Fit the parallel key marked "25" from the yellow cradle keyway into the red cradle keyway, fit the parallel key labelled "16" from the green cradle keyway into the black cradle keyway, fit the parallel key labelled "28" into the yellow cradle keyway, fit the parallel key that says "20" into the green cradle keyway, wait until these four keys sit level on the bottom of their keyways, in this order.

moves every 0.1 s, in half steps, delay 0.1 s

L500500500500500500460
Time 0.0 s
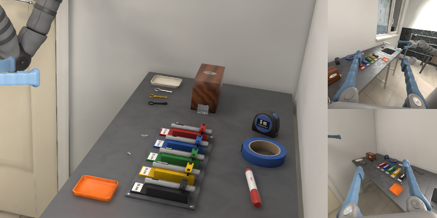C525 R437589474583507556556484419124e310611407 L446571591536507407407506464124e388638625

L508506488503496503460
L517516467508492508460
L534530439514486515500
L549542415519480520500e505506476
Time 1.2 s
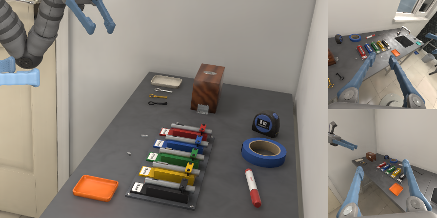C525 R437589474583507556556484419124e310611408 L467590554553545428422492438037e398634625

L558554399522474524474e633346589
L555556406522476524500e641320571
L556556412520474524500e638316533
L560560411520474526500e633328481
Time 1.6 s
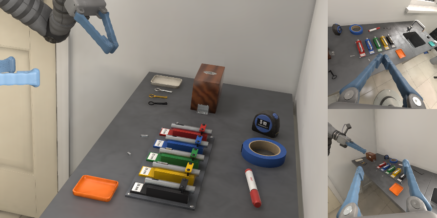C525 R437589474583507556556484419124e310611408 L475598537554561442432491427000e418614636

L565560406522472526500e626350429
L570562398525470527500e614370387
L570562390527470529500e601380357
L569562388527470529500e585384340
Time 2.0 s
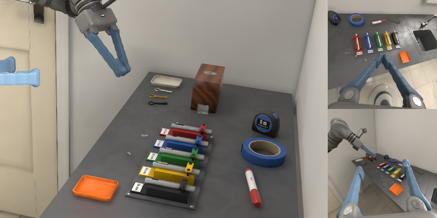C525 R437589474583507556556484419124e310611408 L485607521552574458445491417000e438590629

L569562386527470529500e566388326
L566564391525470527500e545398324
L561568398521472522510e525414328
L556574410516472517507e508434343
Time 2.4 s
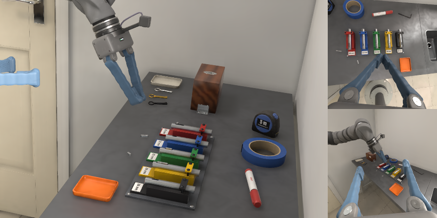C525 R437589474583507556556484419124e310611408 L495618504544587477460496409000e450573603

L550580419510474510500e495466358
L543580433506476507500
L533574446501480504500
L522556462500486500500
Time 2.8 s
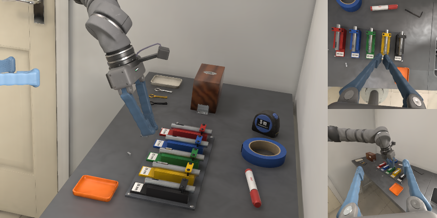C525 R437589474583507556556484419124e310611408 L502630491540591489472500404004e450566580

hold
L506516490500496498500
hold
hold
